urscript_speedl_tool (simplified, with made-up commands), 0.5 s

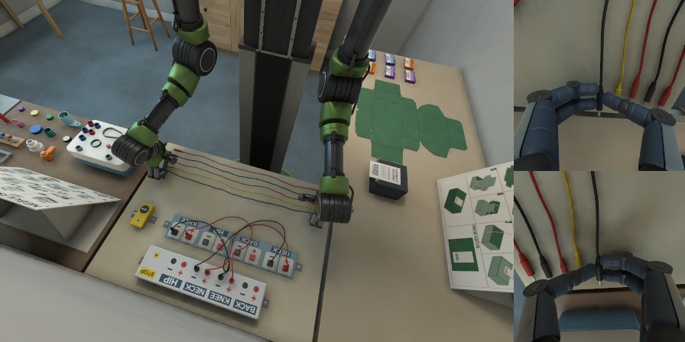R -309 796 475, 1 100 0, -28 1 -96, 4, tips 0 -11 127, 12 9 130, -12 10 130. L 253 784 304, 0 100 0, 29 0 96, 4, tips 0 11 128, 12 -9 130, -12 -10 130. Base. Camera 810, 5 85 52, 100 -6 0

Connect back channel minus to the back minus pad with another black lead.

right: speedl(in_tool([0.001, -0.001, -0.012, 0.00, 0.00, 0.00]), a=5)
right: rq_move(255)
right: set_thumb([0.000, 0.000, 0.000])
right: set_index([0.000, 0.000, 0.000])
right: set_middle([0.000, -0.002, 0.001])
left: speedl(in_tool([0.000, 0.000, 0.000, 0.00, 0.00, 0.00]), a=5)
left: rq_move(255)
left: set_thumb([0.000, -0.002, 0.000])
left: set_index([0.000, 0.000, 0.000])
left: set_middle([0.000, 0.002, -0.001])
set_base([0.000, 0.000, 0.000])
